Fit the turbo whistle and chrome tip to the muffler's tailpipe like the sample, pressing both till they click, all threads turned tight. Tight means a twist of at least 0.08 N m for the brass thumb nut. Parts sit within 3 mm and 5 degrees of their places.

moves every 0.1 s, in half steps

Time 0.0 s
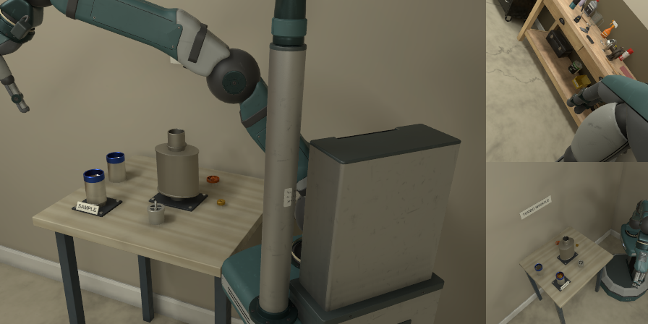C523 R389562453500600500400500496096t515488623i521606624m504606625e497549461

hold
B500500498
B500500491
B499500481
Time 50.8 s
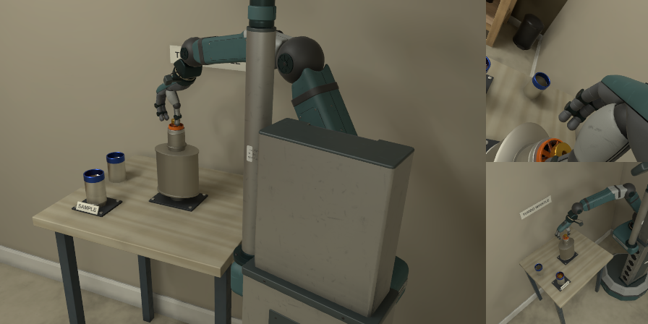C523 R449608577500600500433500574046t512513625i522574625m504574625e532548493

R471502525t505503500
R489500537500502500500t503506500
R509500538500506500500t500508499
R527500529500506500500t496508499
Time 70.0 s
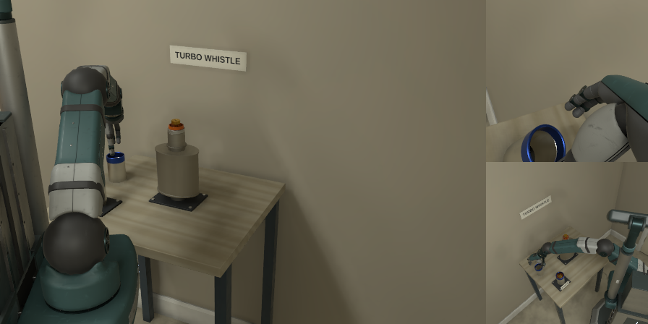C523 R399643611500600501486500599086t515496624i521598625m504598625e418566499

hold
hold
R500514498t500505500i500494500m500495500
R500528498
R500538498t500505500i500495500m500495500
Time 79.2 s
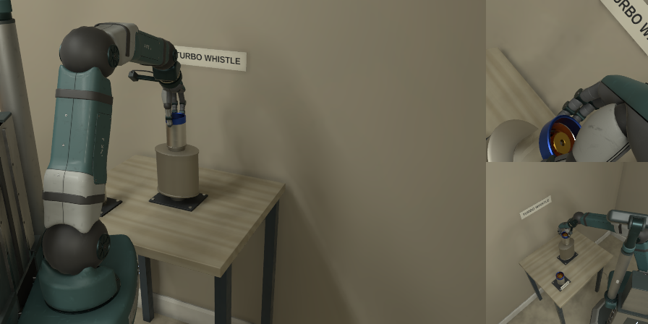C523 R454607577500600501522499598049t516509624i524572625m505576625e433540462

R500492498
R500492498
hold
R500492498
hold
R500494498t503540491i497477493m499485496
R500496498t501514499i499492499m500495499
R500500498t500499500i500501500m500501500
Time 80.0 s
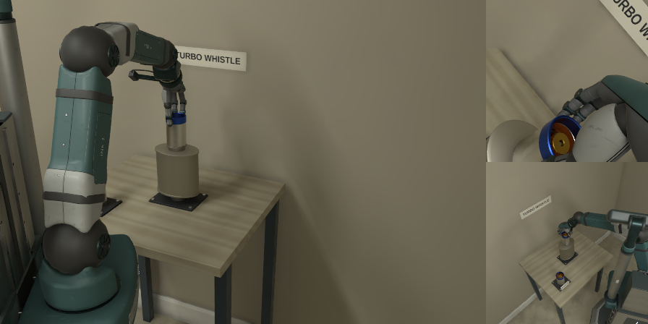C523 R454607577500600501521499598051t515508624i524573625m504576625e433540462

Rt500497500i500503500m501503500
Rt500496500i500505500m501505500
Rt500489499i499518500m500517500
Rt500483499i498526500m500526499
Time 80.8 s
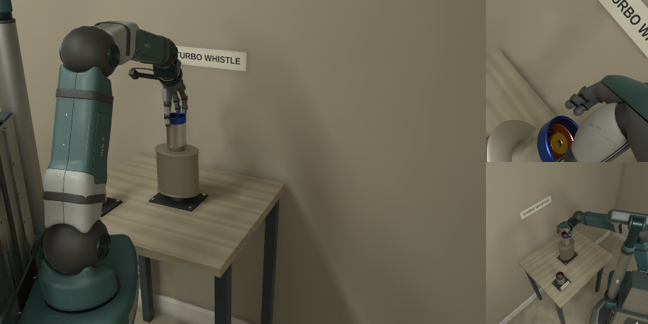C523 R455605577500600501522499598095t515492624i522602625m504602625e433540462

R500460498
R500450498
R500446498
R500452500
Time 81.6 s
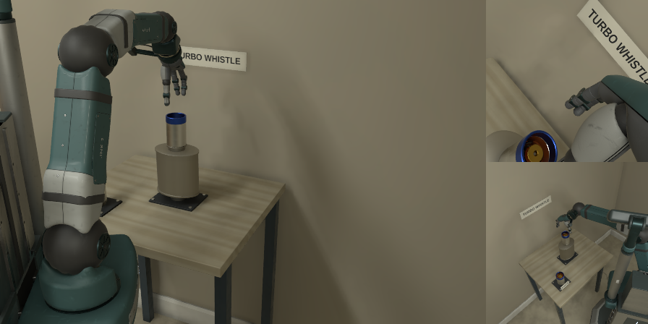C523 R455591577500600501522499598094t515492624i522601626m504602625e433540461

hold
hold
hold
hold
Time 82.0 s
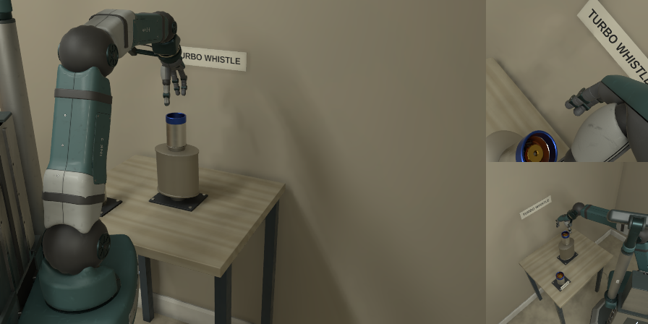C523 R455591577500600501522499598094t515492624i522601626m504602625e433540461

hold
hold
hold
hold
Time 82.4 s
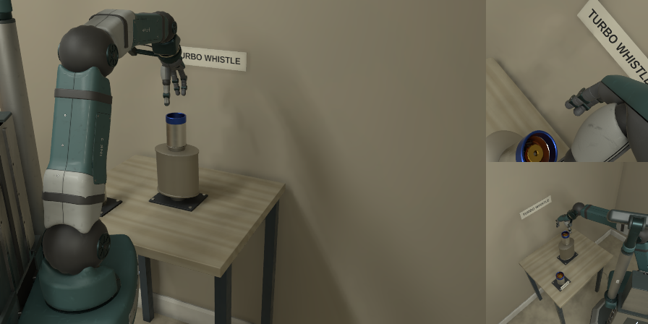C523 R455591577500600501522499598094t515492624i522601626m504602625e433540461

done
